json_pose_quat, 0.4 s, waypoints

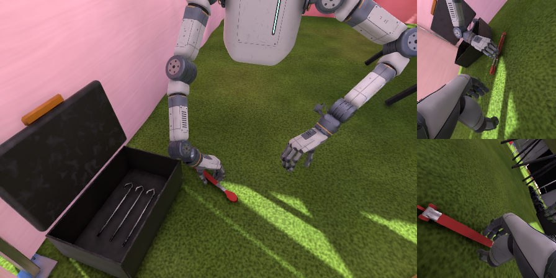R 342 -86 33, 13 15 -98, -74 67 1, 31, tips 15 24 124, 21 70 125, 4 70 125, -12 70 122, -28 72 109. L 298 208 158, 25 8 -97, -35 94 -1, 57, tips 15 -10 124, 21 -83 125, 4 -83 126, -12 -83 122, -28 -85 109. Camera 905 53 760, -72 -19 -67, -26 96 1
{"right": {"position": [0.342, -0.086, 0.033], "rotation": [0.088, -0.401, 0.911, 0.042], "gripper": 0.031, "thumb": [0.015, 0.024, 0.124], "index": [0.021, 0.070, 0.125], "middle": [0.004, 0.070, 0.125], "ring": [-0.012, 0.070, 0.122], "little": [-0.028, 0.072, 0.109]}, "left": {"position": [0.298, 0.208, 0.158], "rotation": [0.130, -0.177, 0.975, 0.019], "gripper": 0.057, "thumb": [0.015, -0.010, 0.124], "index": [0.021, -0.083, 0.125], "middle": [0.004, -0.083, 0.126], "ring": [-0.012, -0.083, 0.122], "little": [-0.028, -0.085, 0.109]}}

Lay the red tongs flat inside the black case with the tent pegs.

{"right": {"position": [0.334, -0.080, 0.028], "rotation": [0.088, -0.402, 0.911, 0.042], "gripper": 0.023, "thumb": [0.015, 0.029, 0.124], "index": [0.021, 0.065, 0.125], "middle": [0.004, 0.071, 0.125], "ring": [-0.012, 0.064, 0.122], "little": [-0.028, 0.067, 0.109]}, "left": {"thumb": [0.015, -0.011, 0.124], "little": [-0.027, -0.085, 0.109]}}
